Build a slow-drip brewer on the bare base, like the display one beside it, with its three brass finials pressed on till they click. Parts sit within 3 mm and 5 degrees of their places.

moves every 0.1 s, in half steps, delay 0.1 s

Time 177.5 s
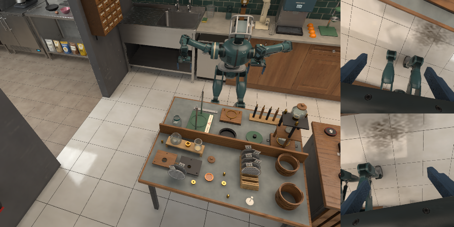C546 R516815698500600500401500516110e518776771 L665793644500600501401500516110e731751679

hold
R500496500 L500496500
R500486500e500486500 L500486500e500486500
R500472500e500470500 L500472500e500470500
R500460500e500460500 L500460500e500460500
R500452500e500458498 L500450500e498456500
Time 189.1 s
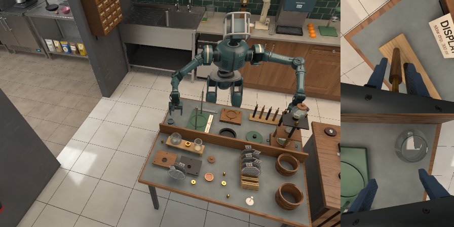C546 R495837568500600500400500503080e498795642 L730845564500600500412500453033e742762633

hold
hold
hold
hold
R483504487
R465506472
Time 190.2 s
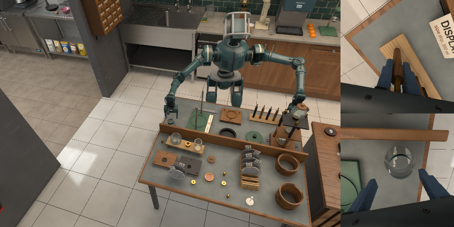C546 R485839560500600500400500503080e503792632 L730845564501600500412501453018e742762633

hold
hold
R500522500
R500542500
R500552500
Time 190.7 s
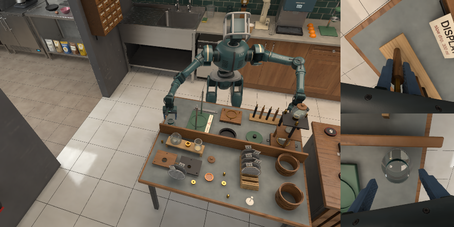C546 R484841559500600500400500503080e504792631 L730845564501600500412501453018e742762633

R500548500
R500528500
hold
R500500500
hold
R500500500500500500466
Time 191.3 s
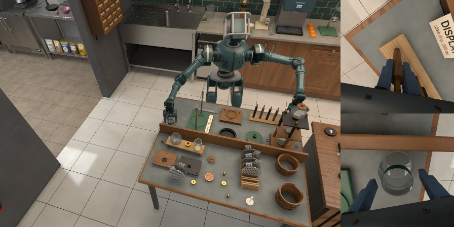C546 R484850559500600500400500503080e505795631 L730845564501600500412501453018e742762633

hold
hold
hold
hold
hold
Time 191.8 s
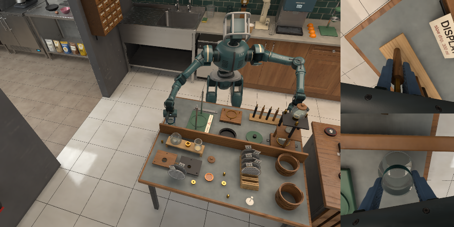C546 R484850559500600500400500503053e505795631 L730845564501600500412501453018e742762633

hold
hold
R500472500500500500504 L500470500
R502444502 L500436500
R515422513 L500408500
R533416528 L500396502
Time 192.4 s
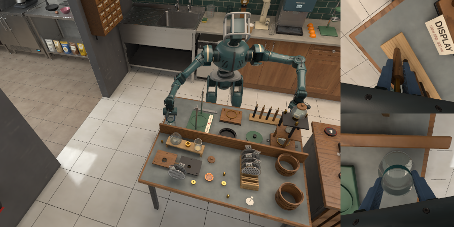C546 R484843559500600500400500503053e504793631 L730836563500600500412500453018e743760634

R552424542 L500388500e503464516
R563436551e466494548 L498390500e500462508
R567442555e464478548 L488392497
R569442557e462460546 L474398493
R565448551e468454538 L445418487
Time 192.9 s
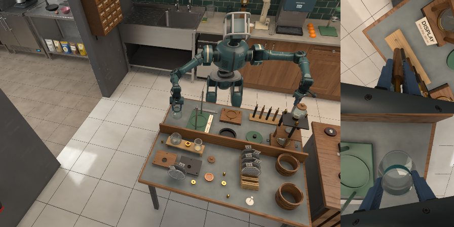C546 R500824571499600499400499502053e496790643 L728806563500600500412500453018e743752638

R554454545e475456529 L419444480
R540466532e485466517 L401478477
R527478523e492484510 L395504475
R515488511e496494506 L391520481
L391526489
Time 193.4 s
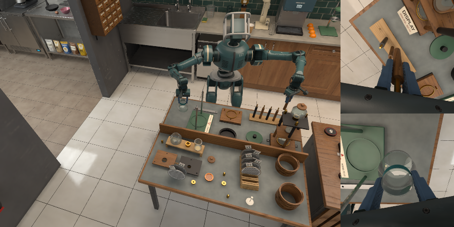C546 R511814581500600500400500502053e490781650 L704797558501600500412501453018e735744628

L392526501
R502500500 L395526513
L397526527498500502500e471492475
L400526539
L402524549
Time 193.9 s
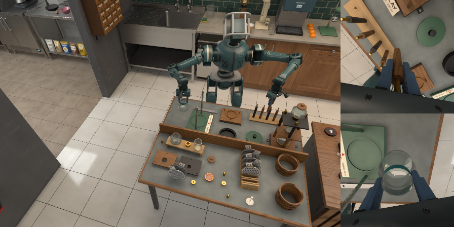C546 R511814581500600500400500502053e490781650 L675805561501600500412500452018e726743618

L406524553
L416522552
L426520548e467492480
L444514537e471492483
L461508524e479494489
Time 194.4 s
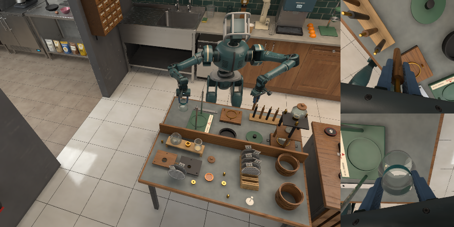C546 R511814581500600500400500502053e490781650 L652811575501600500412500453018e717741612

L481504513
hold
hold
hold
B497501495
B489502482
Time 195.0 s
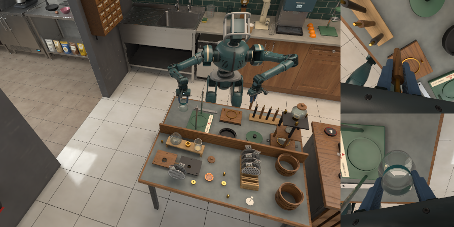C546 R511814581500600500400500502053e490781650 L649812577500600500412500452018e714741611

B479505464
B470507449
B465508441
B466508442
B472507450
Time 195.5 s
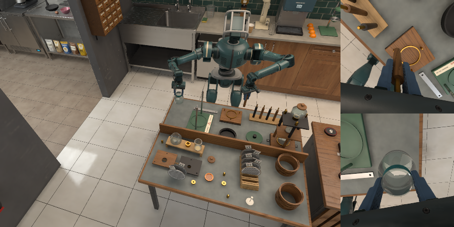C546 R500814609500600500401500517053e489781680 L636812586500600500406500465018e706741610

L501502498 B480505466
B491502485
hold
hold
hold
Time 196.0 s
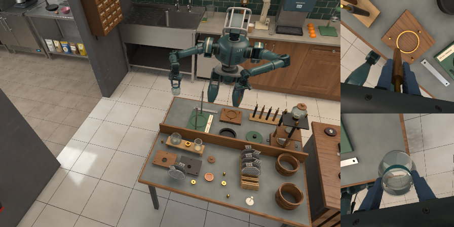C546 R495814632500600500404500527053e492781704 L628812594500600500403500476018e700741610

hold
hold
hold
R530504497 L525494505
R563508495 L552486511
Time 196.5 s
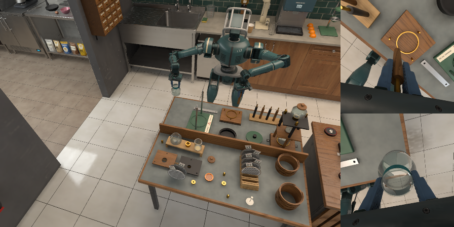C546 R495814631500600500404500527053e492781703 L628812593500600500403500476018e700741610

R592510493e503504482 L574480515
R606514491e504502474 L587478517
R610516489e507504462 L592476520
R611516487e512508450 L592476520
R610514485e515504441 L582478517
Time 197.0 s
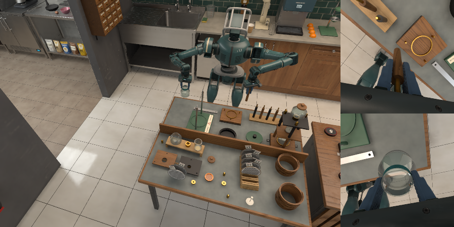C546 R522818629499600500404499527053e494783694 L650806598500600500403500476018e724742622

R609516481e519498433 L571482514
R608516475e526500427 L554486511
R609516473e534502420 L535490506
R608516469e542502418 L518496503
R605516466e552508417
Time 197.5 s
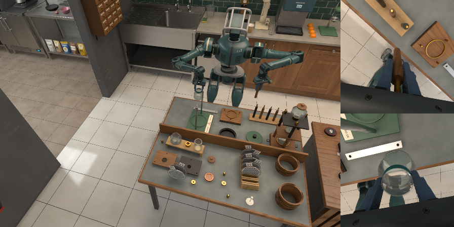C546 R549823623499600500404499527053e500783677 L664802601500600500403500476018e734746630

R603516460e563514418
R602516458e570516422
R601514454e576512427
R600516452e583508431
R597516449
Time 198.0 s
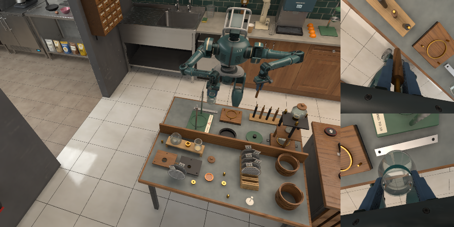C546 R577827613499600501404499527053e517786655 L665802601500600500403500476018e734746631

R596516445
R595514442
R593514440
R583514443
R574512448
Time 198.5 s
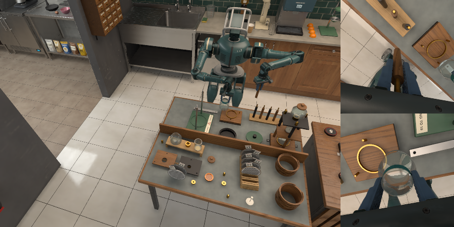C546 R604832598499600501404499527053e543787640 L665802601500600500403500476018e734746631

R554508458498502499500
R535506472
R517504486
hold
hold
